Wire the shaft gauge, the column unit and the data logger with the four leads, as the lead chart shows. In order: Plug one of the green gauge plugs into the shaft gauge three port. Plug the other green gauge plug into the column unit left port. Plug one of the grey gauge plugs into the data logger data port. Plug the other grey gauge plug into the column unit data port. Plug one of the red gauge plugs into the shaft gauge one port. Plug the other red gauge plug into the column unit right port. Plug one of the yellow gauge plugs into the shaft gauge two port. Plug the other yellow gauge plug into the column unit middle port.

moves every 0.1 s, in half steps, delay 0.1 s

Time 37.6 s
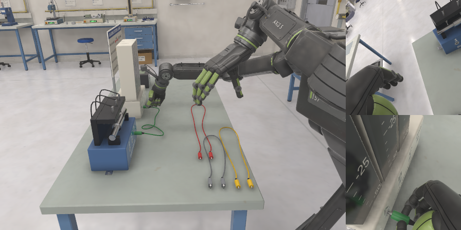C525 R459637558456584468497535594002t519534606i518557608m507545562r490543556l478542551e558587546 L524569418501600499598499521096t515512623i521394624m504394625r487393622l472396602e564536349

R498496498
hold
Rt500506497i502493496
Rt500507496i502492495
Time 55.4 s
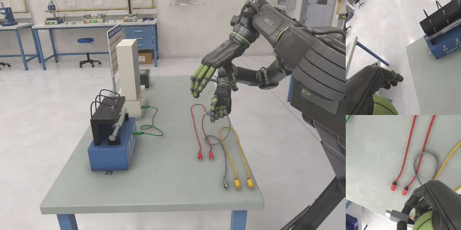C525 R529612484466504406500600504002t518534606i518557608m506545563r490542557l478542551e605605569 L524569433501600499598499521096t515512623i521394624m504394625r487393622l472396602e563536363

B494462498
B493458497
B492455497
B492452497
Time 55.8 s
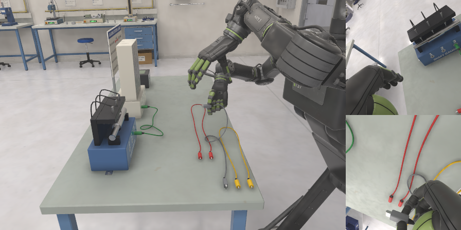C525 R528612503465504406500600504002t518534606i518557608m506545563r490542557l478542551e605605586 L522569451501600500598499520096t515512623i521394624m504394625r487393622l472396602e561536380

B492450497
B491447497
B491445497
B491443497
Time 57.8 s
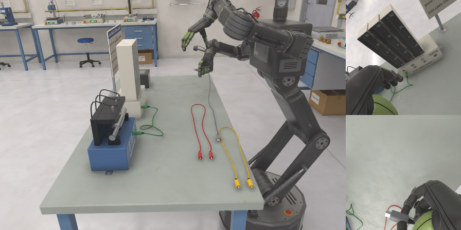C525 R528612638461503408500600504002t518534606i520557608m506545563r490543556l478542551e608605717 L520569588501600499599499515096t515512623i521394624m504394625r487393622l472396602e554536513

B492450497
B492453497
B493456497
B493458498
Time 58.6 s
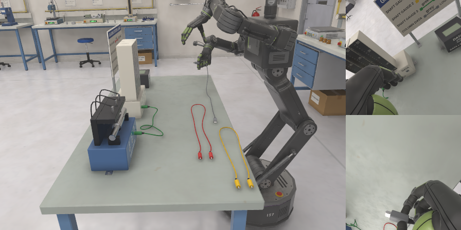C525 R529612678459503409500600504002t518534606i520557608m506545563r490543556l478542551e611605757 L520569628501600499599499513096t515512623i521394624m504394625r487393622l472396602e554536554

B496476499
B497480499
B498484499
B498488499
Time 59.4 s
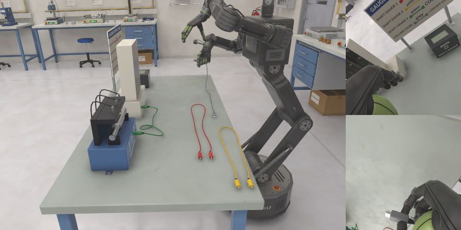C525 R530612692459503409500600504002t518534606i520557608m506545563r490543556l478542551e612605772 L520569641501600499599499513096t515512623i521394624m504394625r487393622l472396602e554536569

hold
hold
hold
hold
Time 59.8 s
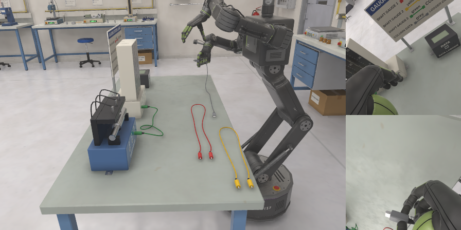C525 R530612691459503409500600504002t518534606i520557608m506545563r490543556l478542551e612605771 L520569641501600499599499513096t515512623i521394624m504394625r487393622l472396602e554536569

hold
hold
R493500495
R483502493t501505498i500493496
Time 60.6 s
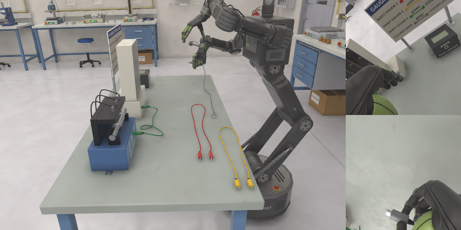C525 R520615689459503409500600504002t518534606i518557608m507545563r490543556l478542551e603606771 L520569641501600499599499513096t515512623i521394624m504394625r487393622l472396602e554536569

R411522466t501509496i502490494
R409522466t501510495i502489493
R410522468t501512494i503488492
R412522468t501513494i503487492
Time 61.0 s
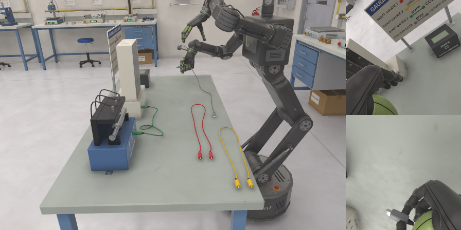C525 R500621682459503409500600504002t519534606i518556608m507545563r490543556l478542551e585613761 L520569641501600499599499513096t515512623i521394624m504394625r487393622l472396602e554536569

R412522468
R414522470
R419522475i503487491
R428522479498502500500
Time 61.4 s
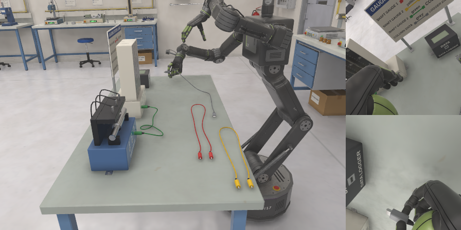C525 R480626676459504409500600504002t519534607i518556608m507545563r490543556l478542551e570615748 L520569641501600499599499513096t515512623i521394624m504394625r487393622l472396602e554536569

R443518487
R456514493
R471508497
R486506498t500509496i502490494m500500499
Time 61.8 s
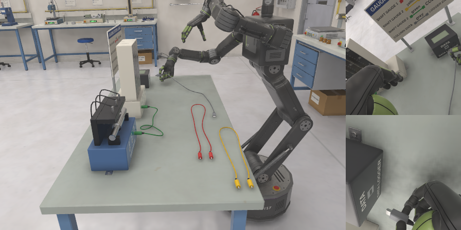C525 R467630674458503409499600503002t519534607i519556608m507545563r490543556l478542551e560614739 L520569641501600499599499513096t515512623i521394624m504394625r487393622l472396602e554536569

R496502499t500507497i502491495
R500498498t499505498i501493496
hold
hold
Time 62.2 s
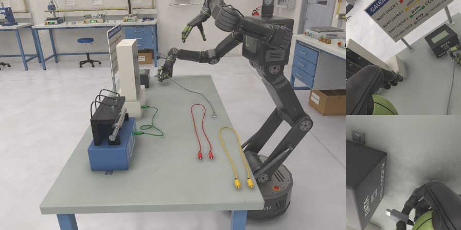C525 R466631674458503409500600503002t519534607i518556608m507545562r490543556l478542551e559614737 L520569641501600499599499513096t515512623i521394624m504394625r487393622l472396602e554536569

hold
R498500502502498498500
R491504506
R483508507504500499500
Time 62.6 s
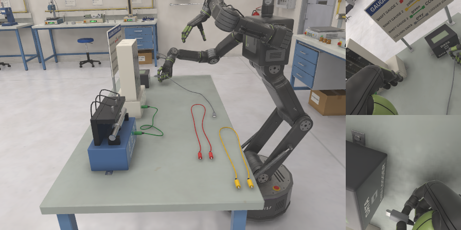C525 R465632674459504409500600504002t518534607i518556608m507545562r490543556l478542551e558614737 L520569641501600499599499513096t515512623i521394624m504394625r487393622l472396602e554536569

R479512508504500499500
R479508506
R482504501
R488500498502500500500
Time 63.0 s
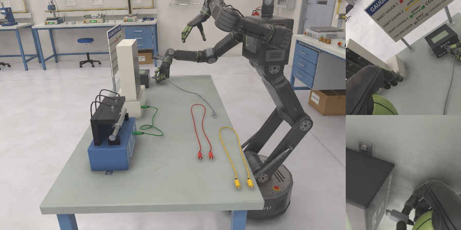C525 R460634676459506409501600506002t518534607i518556608m507545562r490543556l478542551e555612734 L520569641501600499599499513096t515512623i521394624m504394625r487393622l472396602e554536569

R490498500
R492496499
R494498499
R494496499
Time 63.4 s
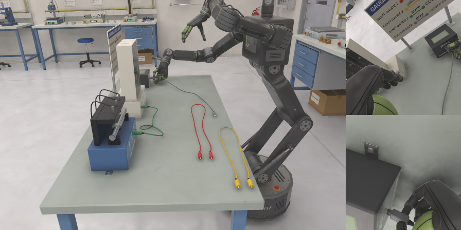C525 R458635676459507409501600507002t518534607i518556608m507545562r490543556l478542551e553610732 L520569641501600499599499513096t515512623i521394624m504394625r487393622l472396602e554536569

Rt501507496i502492495
Rt501509496i502491495
R498496498t501510495i502490493
Rt501511495i502489493
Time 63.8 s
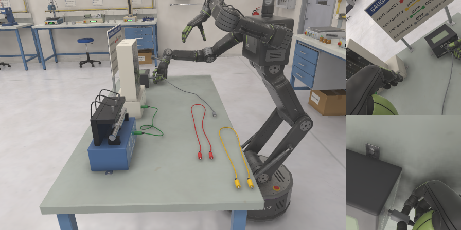C525 R457635676459507409501600507002t517534607i518556608m507545562r490543556l478542551e552610732 L520569641501600499599499513096t515512623i521394624m504394625r487393622l472396602e554536569

Rt502512494i503487492
Rt502513493i503487491
hold
R500496498
hold
R500496498500500498500t503518490i504483488m500500501l500500501
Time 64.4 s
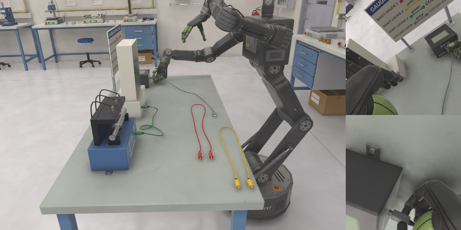C525 R457635676459507409501600507002t517534607i518556608m507545562r490543556l478542551e552609732 L520569641501600499599499513096t515512623i521394624m504394625r487393622l472396602e554536569

R500496498496500490500t504526482i506476480r500500501
R500496498495502485500t505528480i507475478
R499496496495502485500t505529479i507474477r500500499l501500500
R499496496494500487500r500500499
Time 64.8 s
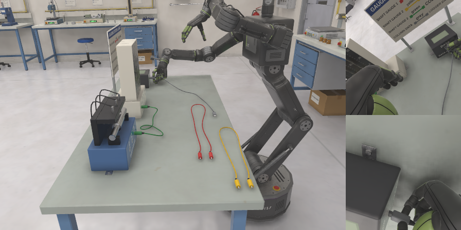C525 R457635676459508409509599504001t516534607i519557608m507545563r490543557l478542551e550608731 L520569641501600499599499513096t515512623i521394624m504394625r487393622l472396602e554536569

R500496498
hold
hold
hold
R498496498499502496500
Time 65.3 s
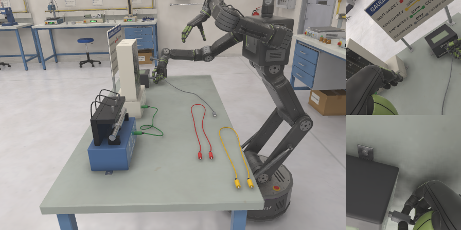C525 R457635676459507409514599502001t516535607i518557608m507545563r490543556l478542551e549607730 L520569641501600499599499513096t515512623i521394624m504394625r487393622l472396602e554536569

R495496497
R493494497504500497500
R494494499506498499500
R496494499506500501500
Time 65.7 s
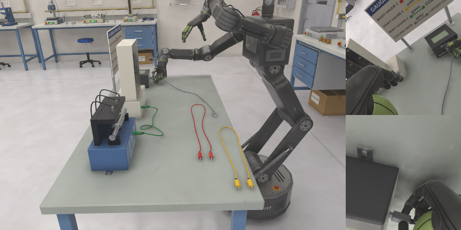C525 R456635676459510409516599504001t516535606i518557608m507545563r490543556l478542551e548606729 L521568641501600499599500513096t515512623i521394624m504394625r487393622l472396602e554536569

R496496499504500501500
R494496499500500500500
R494494499496500501500
hold
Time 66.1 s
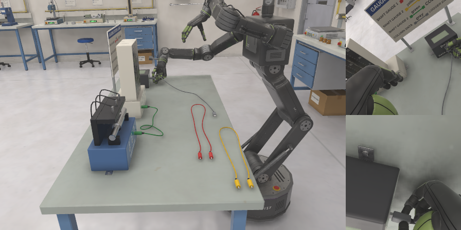C525 R456635676460512409517598505001t515535606i518558608m507545563r490543556l478542551e547605729 L521568641501600499599500513096t515512623i521394624m504394625r487393622l472396602e554536569

hold
R494494499
R488494498500502498500
R486492498499502494500
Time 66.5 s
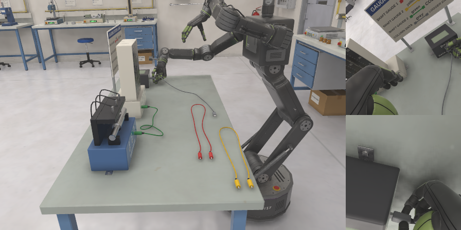C525 R456635676459511409517598504001t515535606i518558608m507545563r490543556l478542551e547605728 L521568641501600499599499513096t515512623i521394624m504394625r487393622l472396602e554536569

R486492498501500492500t508527480
R488492500501500492500
R490494500501502492500
R488494500499502494500
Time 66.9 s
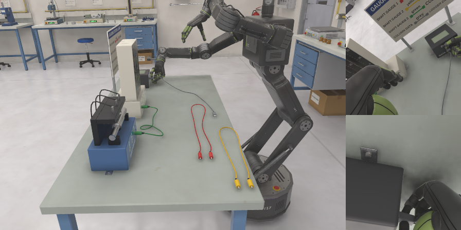C525 R454635676460513409523597504000t515536606i518558609m507545563r490543556l478542551e544602725 L520569641501600499599499513096t515512623i521394624m504394625r487393622l472396602e554536569

R486494500
hold
R484496501500502500500
R484496501
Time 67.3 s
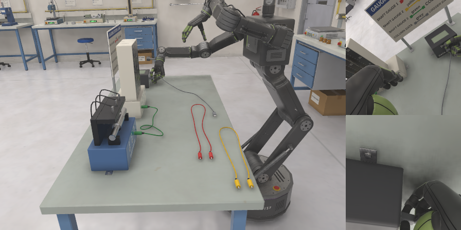C525 R453635676460514409525597504000t513537605i518559609m507545563r490543556l478542551e542599724 L521568641500600499599500513096t515512623i521394624m504394625r487393622l472396602e554536569

R484496501
hold
hold
R500498498500500500500
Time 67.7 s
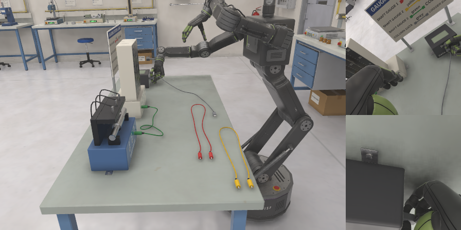C525 R453635676460515410526597504000t512537605i518559609m507545563r490543556l478542551e541598723 L521568641500600499599500513096t515512623i521394624m504394625r487393622l472396602e554536569

R502496498t507520487i505476484
R502494498508500501500t502507496i501491495
R502494500518500501500t500499500i500501500
R502492502522500500500t500497500i500503500
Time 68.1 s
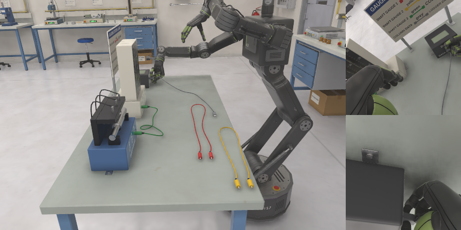C525 R453635676460519410525596508000t512537605i518559609m507545563r490543556l478542551e542600724 L520569641501600499599499513096t515512623i521394624m504394625r487393622l472396602e554536569

R503492506524500500500t500495501i500505500
R506492513527500502500t500497500
R511488520529500501500
R514484524531502501500
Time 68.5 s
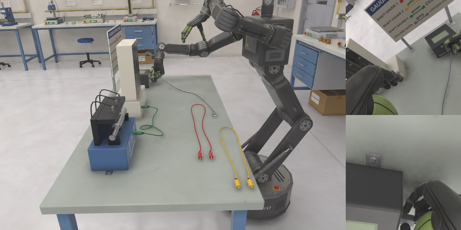C525 R453635678460535415525593526006t512533605i518564609m507545563r490543556l478542551e541598726 L520569641501600499599499513096t515512623i521394624m504394625r487393622l472396602e554536569

R514478524535502500500t502496501i499503499m500499504r500498504l500500502
R513472518536500500500t503495501i499502499m500500506r500499504l500499503
R512466514536500500500t504496501m500500506r500497504l501497504
R512468510536500500500m500500506r500499505l501498505
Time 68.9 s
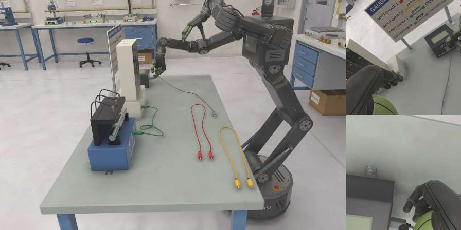C525 R456631684459555427525583549011t514529606i517566608m507544568r490541560l478541554e541594729 L520568641501600499599499513096t515512623i521394624m504394625r487393622l472396602e554536569

R511472504533500501500m500499505l500500503
R508482499518500501500t501500500r500501503l500500503
R504492499506500501500i500500499r500500502
Rr500500502
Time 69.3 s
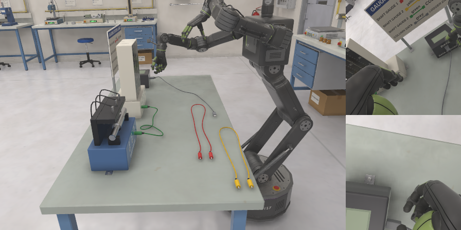C525 R457627685459567439525573564011t517528606i517566608m507543573r490541564l478539558e539590728 L520569641501600499599499513096t515512623i521394624m504394625r487393622l472396602e554536569

Rl500500501
R504496497m500500501
R510492498
R518488499
R530480499
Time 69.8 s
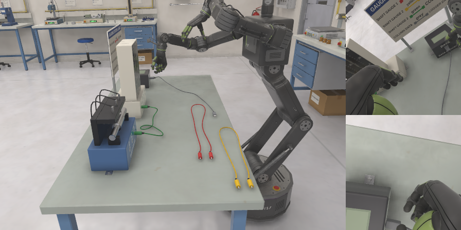C525 R458626685459567439525573564011t517529606i517566607m507543574r490540566l478539559e539590728 L520569641501600499599499513096t515512623i521394624m504394625r487393622l472396602e554536569

R547470500
R561460502e514502538
R569452501
R567454501
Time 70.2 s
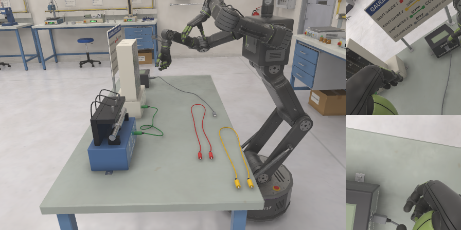C525 R466620685459567439525573564011t517529606i517566607m507543574r490540566l478539559e542591735 L520569641501600499599499513096t515512623i521394624m504394625r487393622l472396602e554536569

R557462501
R540474499
R524482498
R512490498
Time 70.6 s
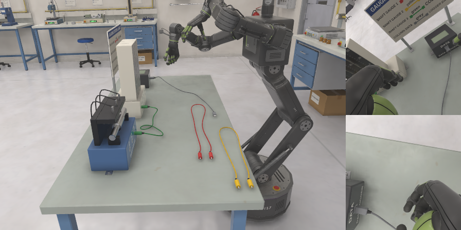C525 R478612686458567439525573563011t517529606i517566607m507543574r490540566l478539559e545592741 L520568641501600499599499513096t515512623i521394624m504394625r487393622l472396602e554536569

hold
hold
hold
B500503501
B502508502
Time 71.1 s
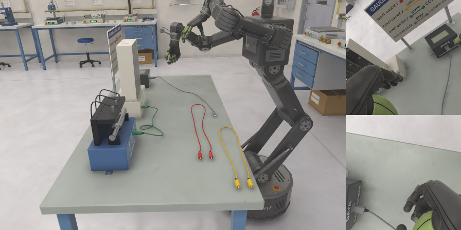C525 R479611686459567438525573563011t517529606i517566607m507543574r490540566l478539559e545592741 L520569641501600499599499513096t515512623i521394624m504394625r487393622l472396602e554536569

L503498495 B503515503
R503498491502500500500 B504521505
B505526507
R503496495 B507531508
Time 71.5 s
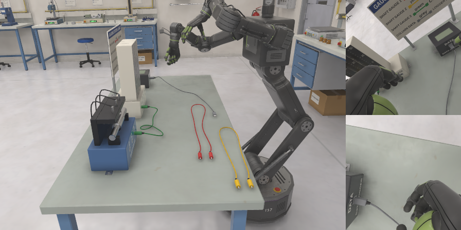C525 R479612679460567438524573564011t517529606i517566607m507543574r490540566l478539559e544592734 L520569635501600499599499514096t515512623i521394624m504394625r487393622l472396602e554536562

B508537509
B509542510
B509547511
B510551512
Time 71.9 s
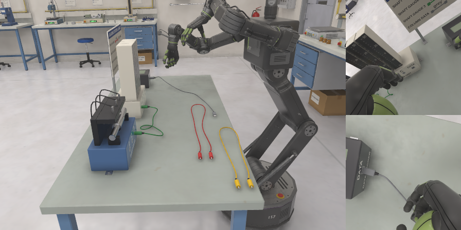C525 R477612659461568437523573564011t517529606i517566607m507543574r490540566l478539559e540592716 L519569616501600499599499517096t515512623i521394624m504394625r487393622l472396602e556536545

B511555513
B512558514
B512561515
B512564516
